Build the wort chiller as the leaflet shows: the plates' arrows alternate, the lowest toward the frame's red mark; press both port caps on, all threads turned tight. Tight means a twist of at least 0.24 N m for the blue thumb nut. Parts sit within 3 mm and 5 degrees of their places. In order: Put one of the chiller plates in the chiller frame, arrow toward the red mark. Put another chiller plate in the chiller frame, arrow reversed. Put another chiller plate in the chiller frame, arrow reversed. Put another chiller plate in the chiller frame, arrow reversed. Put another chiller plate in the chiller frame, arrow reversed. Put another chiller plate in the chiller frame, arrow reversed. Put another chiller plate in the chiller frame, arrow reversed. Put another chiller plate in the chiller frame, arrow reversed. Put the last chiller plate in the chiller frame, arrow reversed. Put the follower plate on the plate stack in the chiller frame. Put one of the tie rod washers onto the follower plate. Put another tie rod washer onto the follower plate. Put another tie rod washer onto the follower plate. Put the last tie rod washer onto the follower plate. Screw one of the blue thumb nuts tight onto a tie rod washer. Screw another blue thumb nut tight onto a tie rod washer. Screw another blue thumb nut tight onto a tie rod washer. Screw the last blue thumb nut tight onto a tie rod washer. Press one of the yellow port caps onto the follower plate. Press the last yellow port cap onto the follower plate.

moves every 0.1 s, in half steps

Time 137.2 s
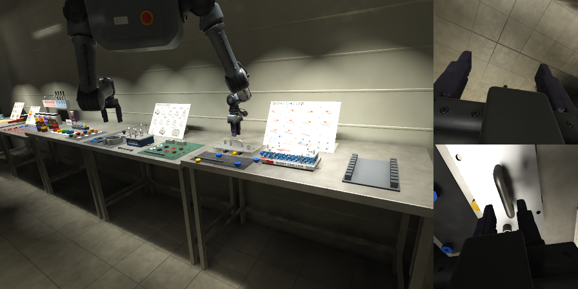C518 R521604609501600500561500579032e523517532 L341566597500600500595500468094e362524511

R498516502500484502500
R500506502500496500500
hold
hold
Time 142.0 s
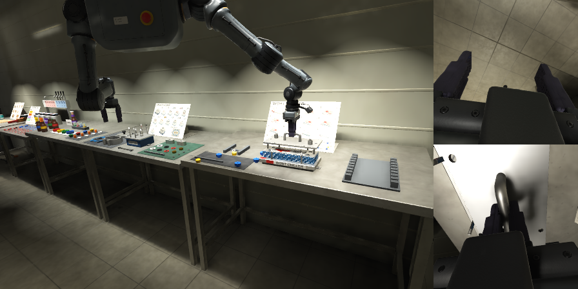C518 R590594551500600501555499583013e549497495 L340566597500600500595500468094e362524511

R485494472
R483494472
R483496472
R487500477
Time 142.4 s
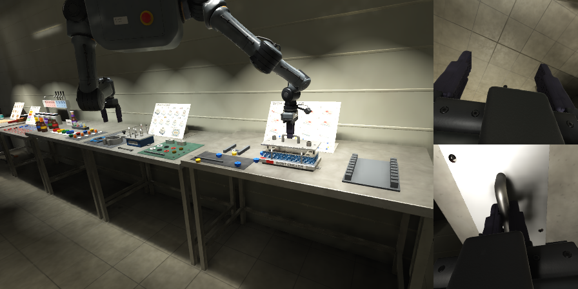C518 R587594546500600500554500584013e547496489 L340566597500600500595500468094e362524511

R492508487
R498518496
R502522500
R502522502498500500500
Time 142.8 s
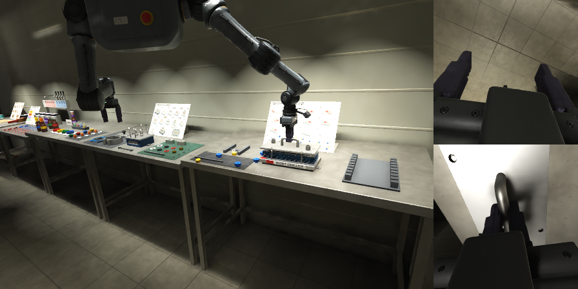C518 R585598543500600500554500584013e545497488 L340566597500600500595500468094e362524511

R502518500
R502510502500500500500
R502500500
hold
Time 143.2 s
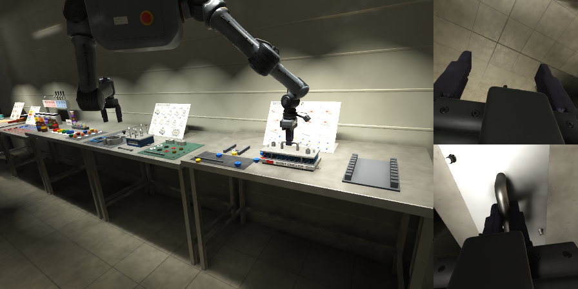C518 R585602543499600499554501584013e545498490 L340566597500600500595500468094e362524511

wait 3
R504494500
hold
R504494500
hold
hold
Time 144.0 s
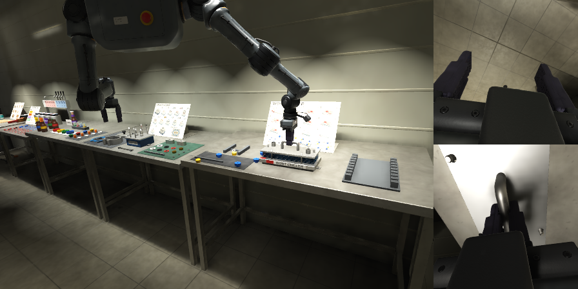C518 R585602543499600499554501584013e546498490 L340566597500600500595500468094e362524511

R502500502500500500520
hold
hold
hold
hold
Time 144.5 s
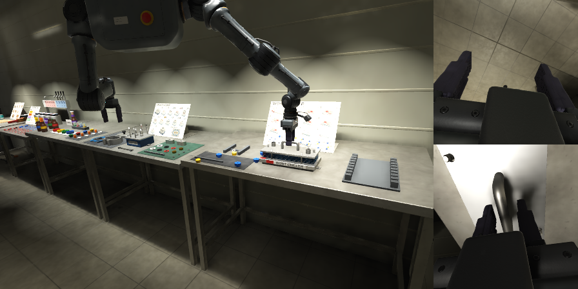C518 R586602543500600499554501584033e546498491 L341566597500600500595500468094e362524511

hold
R500492498
R500474498
R492462505500504500500
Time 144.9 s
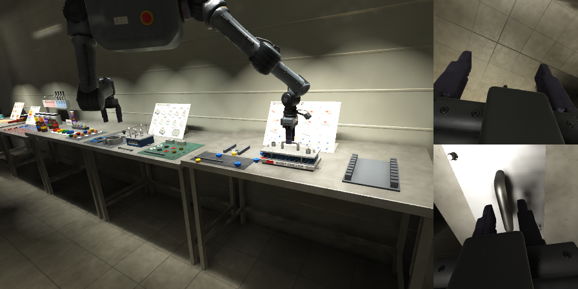C518 R585598543500600499555501584033e546497489 L341566597500600500595500468094e362524511

R480460516502512502500
R460470535504524504500e480520500
R442486553505538506500
R423498571507548507500
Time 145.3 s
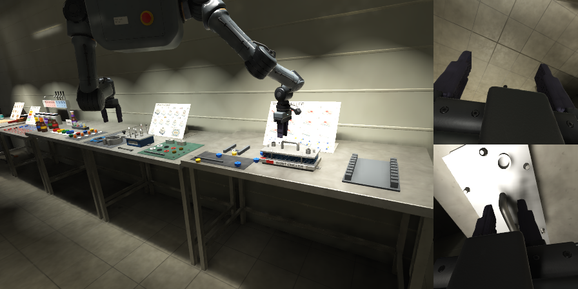C518 R575593552497600503572500569033e542501489 L341566597500600500595500468094e362524511

R414500580509554507500
R412500580511556507500
R413498582511556507500
R413504582511556505500e424548527
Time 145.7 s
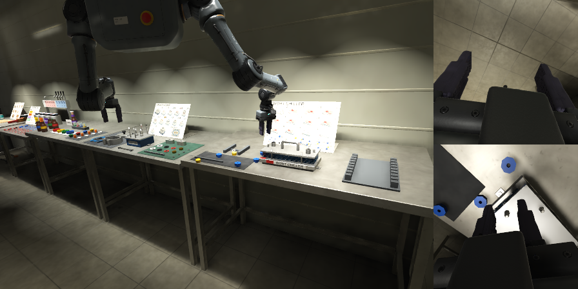C518 R556593570496599512594500534033e530511494 L341566597500600500595500468094e362524511

R415512582510556503500
R412528580512556503500
R419544582512556501500
R418560580512556499500
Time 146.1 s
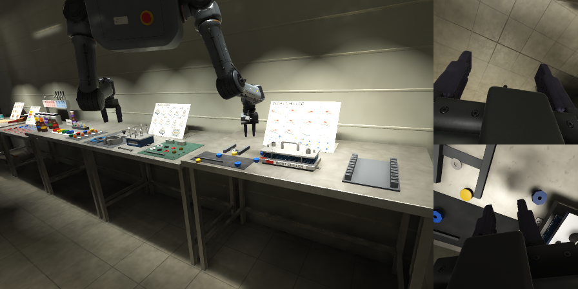C518 R537600588501598521600501491033e513519498 L341566597500600500595500468094e362524511

R420568579512556497500
R423570571512552497500
R431566566511548495500
R445554552507540493500
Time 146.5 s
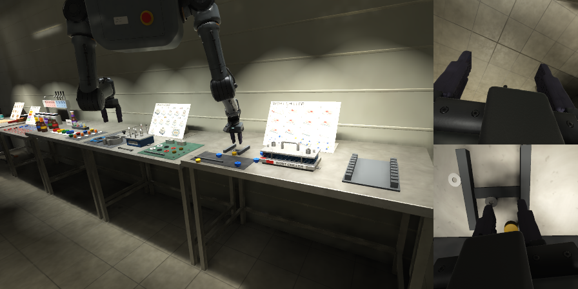C518 R520615604513596526589501454033e505523507 L341566597500600500595500468094e362524511

R464534534506526495500
R484518518504514498500
hold
R500502500
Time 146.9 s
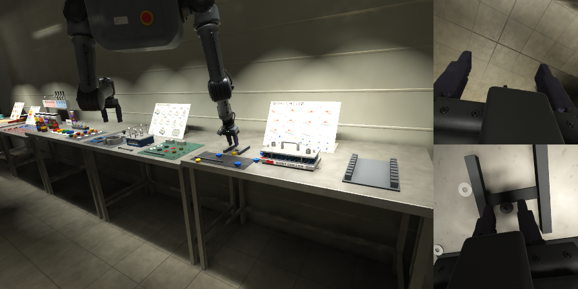C518 R517618608517595526584500446033e502524513 L341566597500600500595500468094e362524511

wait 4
R500500500
hold
hold
R498504502
R498510502502502498500
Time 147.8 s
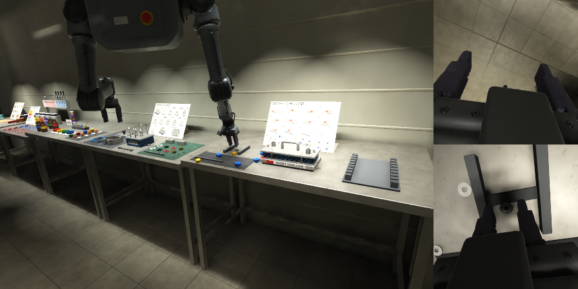C518 R517619608517595526584500446033e502524513 L341566597500600500595500468094e362524511

R498524502
R498536502
R498534502
R500526500
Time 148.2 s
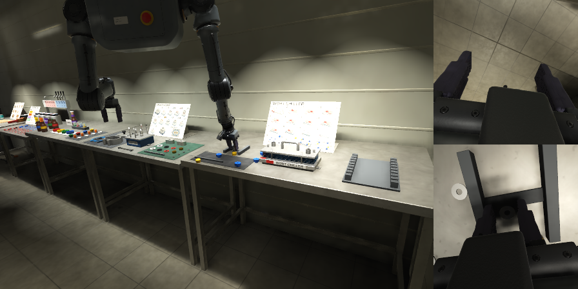C518 R516626608518595527584500445033e501524517 L341566597500600500595500468094e362524511

R500514498
hold
hold
R500500500500500500466
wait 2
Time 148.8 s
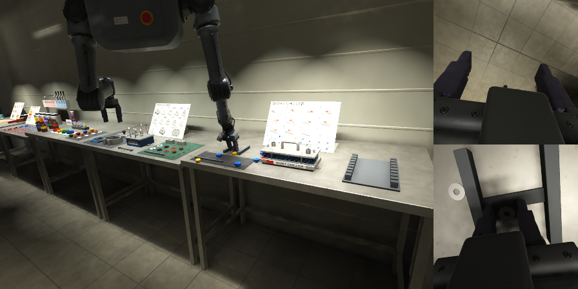C518 R516627608518595527584500445033e501524518 L341566597500600500595500468094e362524511

hold
hold
hold
hold
hold
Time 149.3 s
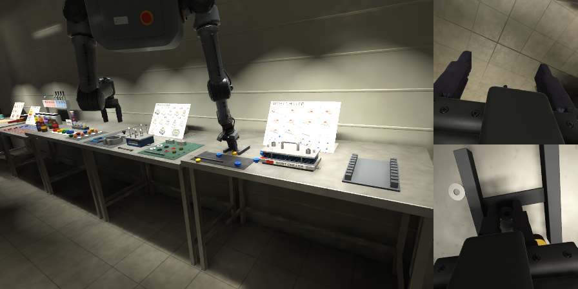C518 R516627608518595527584500445021e501524518 L341566597500600500595500468094e362524511

R502484500
R506464495
R524442483496500502500
R543422469494500505500
